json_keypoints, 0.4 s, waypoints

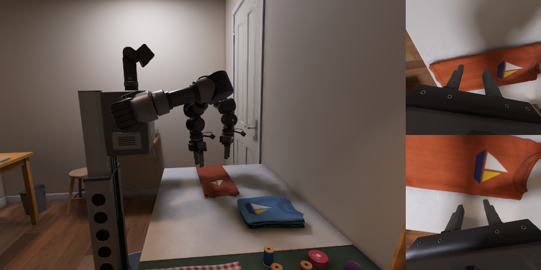R 364 -8 110, 7 1 -100, 34 -94 2, 45. L 534 85 115, -7 -4 -100, -40 -91 7, 44. Base. Camera 240 -1125 468, 13 98 -18, 99 -13 -2
{"right": {"points": [355.8, -8.3, 230.0, 353.3, 22.8, 109.7, 375.5, -38.1, 110.9]}, "left": {"points": [543.0, 90.0, 234.8, 521.8, 55.9, 117.4, 547.2, 114.2, 113.1]}, "base": [0.0, 0.0, 0.000]}

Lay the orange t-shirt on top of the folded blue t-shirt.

{"right": {"points": [353.8, 33.5, 209.0, 365.5, 65.6, 89.5, 365.0, 0.7, 89.6]}, "left": {"points": [551.9, 29.3, 207.7, 539.6, -1.4, 88.0, 541.0, 62.4, 88.5]}}
